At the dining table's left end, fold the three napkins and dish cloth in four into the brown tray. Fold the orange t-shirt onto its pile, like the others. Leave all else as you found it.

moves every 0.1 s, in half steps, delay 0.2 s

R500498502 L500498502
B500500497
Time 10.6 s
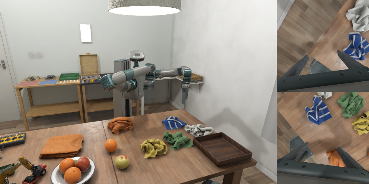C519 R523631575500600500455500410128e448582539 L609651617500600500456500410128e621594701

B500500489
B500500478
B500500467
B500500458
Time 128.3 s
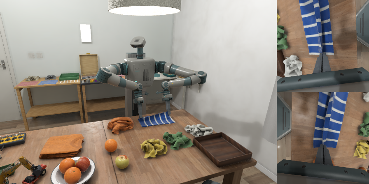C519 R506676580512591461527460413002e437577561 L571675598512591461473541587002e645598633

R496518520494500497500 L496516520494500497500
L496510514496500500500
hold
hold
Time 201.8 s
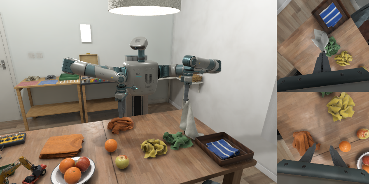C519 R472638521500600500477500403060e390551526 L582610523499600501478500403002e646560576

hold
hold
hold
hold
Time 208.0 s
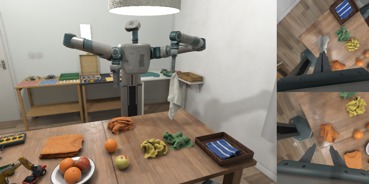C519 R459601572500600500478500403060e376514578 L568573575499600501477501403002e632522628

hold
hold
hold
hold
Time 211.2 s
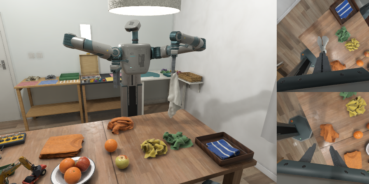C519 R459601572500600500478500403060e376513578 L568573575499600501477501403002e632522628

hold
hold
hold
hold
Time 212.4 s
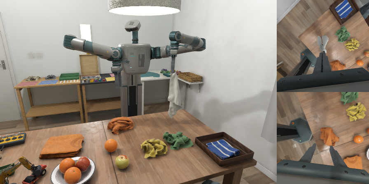C519 R465604571509600501484503401060e376518576 L567573575499600501477500403002e631522627

R557526494501486474500 L485496504
R557526494499486474500e505534489 L485496504
R557526492499486474500e505532489 L485496504
R557526492501486474500 L485496504
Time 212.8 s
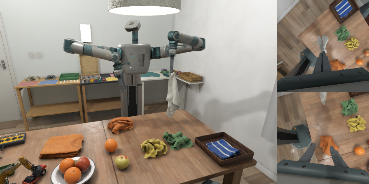C519 R475609569524597503493505400063e376525574 L564572575499600501477501403002e630521626

R555526492501486474503 L485496504
R555526494501486474500 L485496504
R555526494499486474500 L485496504
R555524496499486474500 L487496505
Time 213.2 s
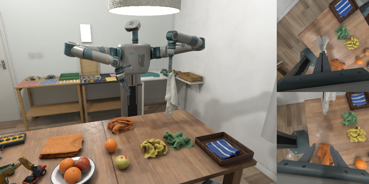C519 R485615567539592506502506400066e377531572 L561572575499600501477501403002e629520625

R555524494501486474500 L487496505
R555524494501486474500 L487496505498500500500
R555524494501486474503 L486496502
R555524494501486474500e524544485 L486496502
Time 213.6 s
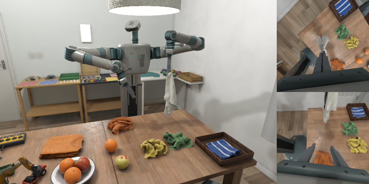C519 R496620566553584511513505401066e379539570 L559571576500600500477500403002e627520623

R555524496501486474500e524546485 L486496502
R555524494499486474500e526558487 L485496504
R555524494499486474500e523564489 L485496504
R551522496501488476500e519566492 L485496504
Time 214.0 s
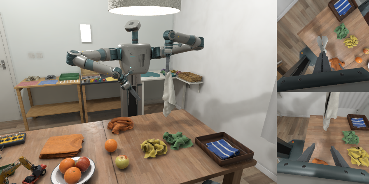C519 R504624564563576517522503402069e383547567 L556571576500600500477500403002e626519622

R534516498500492484500
hold
hold
hold
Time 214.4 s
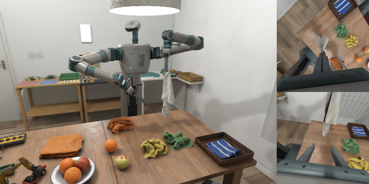C519 R512628563571567521529500404069e385555566 L554571576500600500477500403002e625519621

hold
hold
L500498502
hold
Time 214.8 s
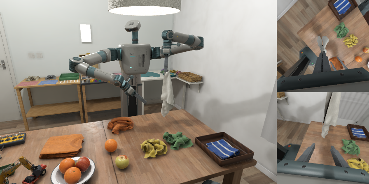C519 R512628563571567521529500404069e385556566 L554571576500600500477500403002e625519621

R502498504
hold
hold
hold
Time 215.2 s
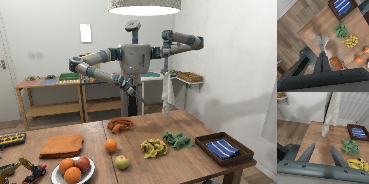C519 R512628563571567521529500404069e385555566 L554571576500600500477500403002e625519621

hold
hold
hold
hold
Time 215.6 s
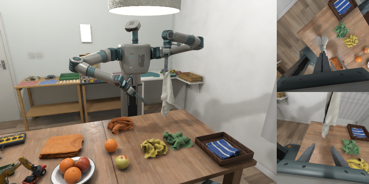C519 R512628563571567521529500404069e385555566 L554571576500600500477500403002e625519621

hold
hold
hold
hold
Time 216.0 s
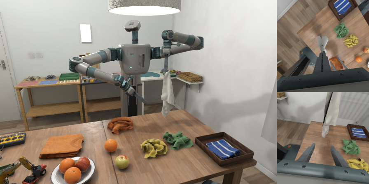C519 R512628563571567521529500404069e385555566 L554571576500600500477500403002e625519621

hold
hold
hold
hold
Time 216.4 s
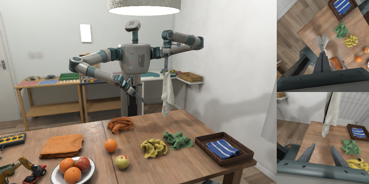C519 R512628563571567521529500404069e385555566 L554571576500600500477500403002e625519621

hold
hold
hold
hold
hold
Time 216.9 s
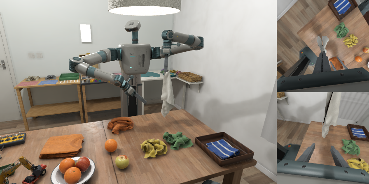C519 R512628563571567521529500404069e385555566 L554571576500600500477500403002e625519621

hold
hold
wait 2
R502494518500510496496
R504490533501518490491
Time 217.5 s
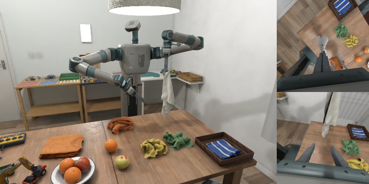C519 R512628563571567521529500404069e385555566 L554571576500600500477500403002e625519621

R505486541499524488500
R507486541499524488500
R512486540501522488495e483522512
R515488542503522488500e475564521
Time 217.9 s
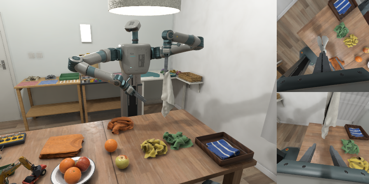C519 R513627568576564513518498402060e382553568 L554571576500600500477500403002e625519621

R518488538501524488495e475592529
R520486533500528486500
R523486529500528484495
R525486525500530484500
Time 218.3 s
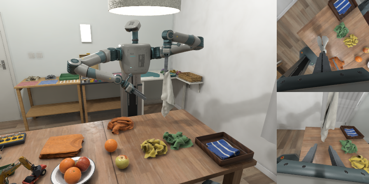C519 R516625575581558503505499400050e378566572 L554571576500600500477500403002e625519621

R528488521500530486495
R532488516500530486500
R535490510500530486497
R537492508498530486500
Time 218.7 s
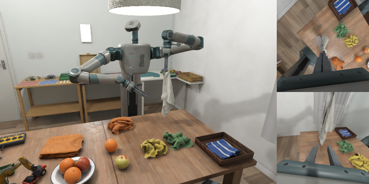C519 R521623579585550486485499401040e379586579 L554571576500600500477500403002e625519621

R540492506497530488497
R542492507495532487500
R546492505495532487497
R550494506495532489500
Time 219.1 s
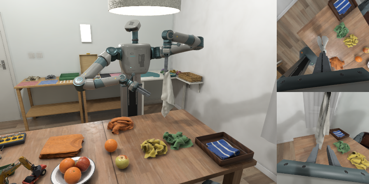C519 R527622580585545473469500405034e388604584 L554571576500600500477500403002e625519621

R554494504495532489497e603596536
R556494504495532489500e610592541
R550494504495528489500e598576541
R532496504497520494500e565548529
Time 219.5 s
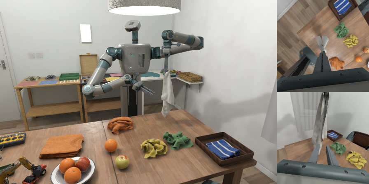C519 R536621580581538455452500412028e405621590 L554571576500600500477500403002e625519621

hold
hold
R498498502
hold
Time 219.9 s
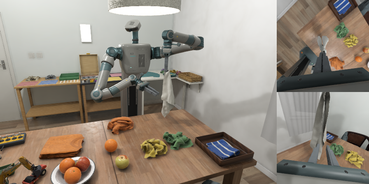C519 R541621581577534446442500418028e414627594 L554571576499600500477500403002e625519621

hold
R511502495
R520508486
R528512481
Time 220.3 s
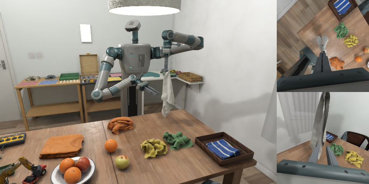C519 R541621580577534446442500418028e414627594 L554571576500600500477500403002e625519621

R531512479
R531514479
R529514479
R530514481
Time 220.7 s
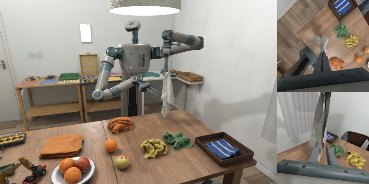C519 R546623577577534446442500418028e417628593 L554571576500600500477500403002e625519621

R528512481
R519508488
hold
hold
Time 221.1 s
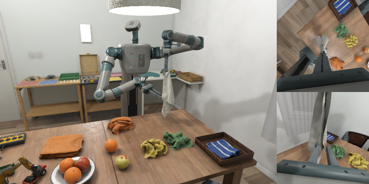C519 R552626573577534446442500418028e421628592 L554571576500600500477500403002e625519621

R500498502498498500472
hold
R498498502
R498498502500500500500
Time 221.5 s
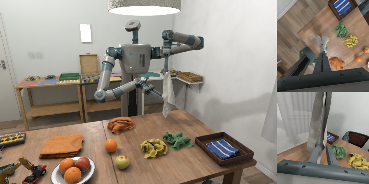C519 R552626573577534446443500418005e421628592 L554571576500600500477500403002e625519621

hold
hold
hold
hold
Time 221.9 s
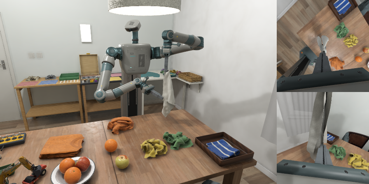C519 R552626572577534446443500418001e421628592 L554571576500600500477500403002e625519621

hold
hold
hold
hold
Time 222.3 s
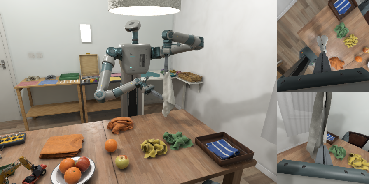C519 R552626573577534446443500418001e421628592 L554571576500600500477500403002e625519621

hold
hold
hold
hold
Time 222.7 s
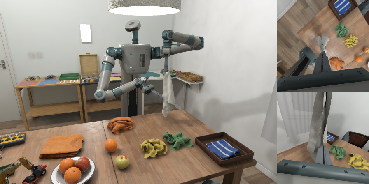C519 R552626573577534446443500418001e421628592 L554571576500600500477500403002e625519621

hold
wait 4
R492498503502496504500 L504500504500514500500
R482498502505492509500 L507504507500528498500
R474498501507490513500e475456457 L509508507500536498500
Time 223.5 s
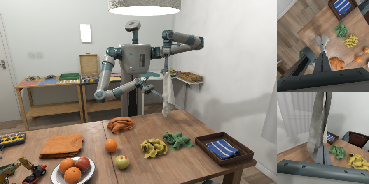C519 R551626573577535447444500417001e420627592 L555571576500600500473500404002e625519621

R472498503506488515500 L509508507500538500500
R473496505506488515500 L509508509500538500500
R473496505508488515500 L509508509500540500500
R473496505508488515500 L509510511500540500500
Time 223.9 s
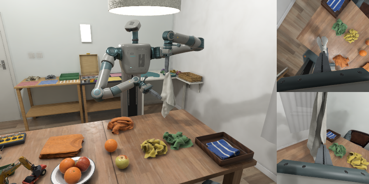C519 R547626573577544454450499414001e416620585 L556573577500600500452500412002e626522622

R473496505506488515500 L509510511500540500500
R473494505506488515500 L509512511500538500500
R473494505506488515500 L509512511500538498500
R473494505508488515500 L509512511500538498500
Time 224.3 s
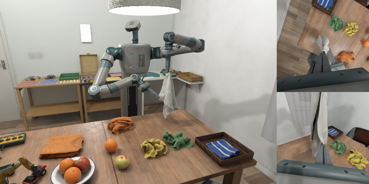C519 R542625573576553462456498410001e412612579 L558575579500600500432500427002e628525623

R473494505509488513500 L509510513500540500500
R473494507507488513500 L509512513500540500500
R475492507506488515500 L509512513500540500500
R475492507506488515500 L509514513500538500500
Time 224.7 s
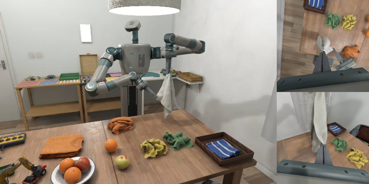C519 R538625574574559469462499408001e408604574 L560577580500600500418500442002e630528624

R475492507506488515500 L509514513500538500500
R473492507506486517500e485442472 L511514513500538500500e511512509
R471490507504486517500e487440472 L510514515500540500500
R471490507504486519500 L508514515500540500500
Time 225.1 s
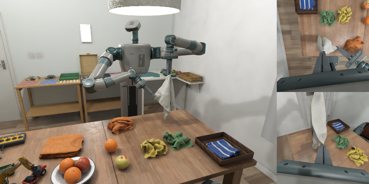C519 R533623575570568477470499405001e406595570 L562580582500600500406500466002e632530625

R471490507504486519500 L508518517500540500500
R471490507504486519500 L508518517500538500500
R471488507502486518500 L510518519500538500500
R471488509502484518500 L508520519500538500500
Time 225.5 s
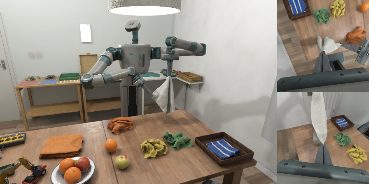C519 R528622576564575484477499403001e404586565 L563583584500600500401500487002e634533628

R471486509502484518500 L508520519500538498500
R471486509504486521500 L508520521500540498500
R471486507502486520500 L508520521500540500500
R473486509502486518500 L508520521500540500500
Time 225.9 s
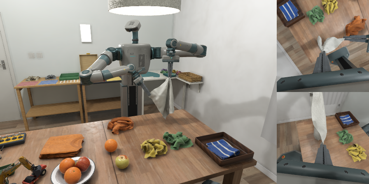C519 R523620577557582490486498401001e404577563 L565587587501600500401501511002e636537629

R473484509502486518500 L507522523500538500500
R475484511504486519500 L505522523500538500500
R475482509502486518500 L504522521500538500500
R479482512502486518500 L504520521500540500500
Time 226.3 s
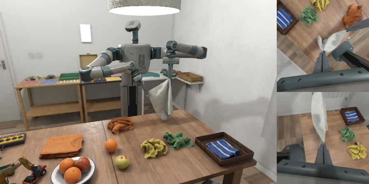C519 R519617578548588496494499400001e405570560 L566591591500600500406500534002e638540632

R479482512502486520500 L502520520500540500500
R481482512502486520500 L502518520500538500500
R481482512500486520500 L500518520500538500500
R480480514498486520500 L500518520500538500500
